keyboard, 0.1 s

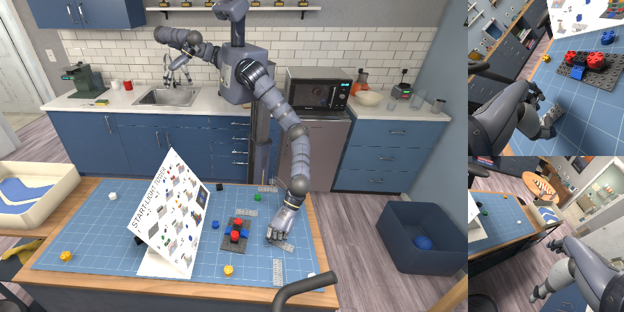R -272 372 1149, 0 100 0, -91 0 -41, 96, tips 15 -12 123, 21 106 124, 4 106 125, -13 107 122, -28 104 102. L 154 767 560, 0 100 0, 65 0 76, 22, tips 16 -22 106, 16 -76 113, 6 -43 73, -10 -40 65, -21 -39 59. Base. Camera 819, 0 57 82, 100 1 0

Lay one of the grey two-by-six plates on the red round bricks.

L> d6 f1 s3 q3 x9 thumb 1 -8 -2 index 1 8 -2 middle 0 0 -2 ring 0 0 -2 little 0 -1 -2
